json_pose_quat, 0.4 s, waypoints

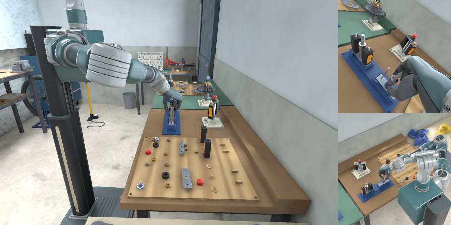R 454 5 94, -8 19 -98, 90 43 1, 17, tips 15 24 124, 15 70 125, 7 43 70, -10 41 61, -22 40 54. Base. Camera 498 -869 440, -6 92 -38, 100 7 1
{"arm": {"position": [0.454, 0.005, 0.094], "rotation": [0.084, -0.531, -0.841, -0.060], "gripper": 0.017, "thumb": [0.015, 0.024, 0.124], "index": [0.015, 0.070, 0.125], "middle": [0.007, 0.043, 0.070], "ring": [-0.010, 0.041, 0.061], "little": [-0.022, 0.040, 0.054]}, "base": [0.000, 0.000, 0.000]}

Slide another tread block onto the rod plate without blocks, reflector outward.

{"arm": {"position": [0.460, 0.000, 0.162], "rotation": [0.076, -0.509, -0.856, -0.052], "gripper": 0.020, "thumb": [0.015, 0.022, 0.124], "index": [0.015, 0.072, 0.125], "middle": [0.006, 0.043, 0.074], "ring": [-0.010, 0.041, 0.065], "little": [-0.021, 0.039, 0.060]}}
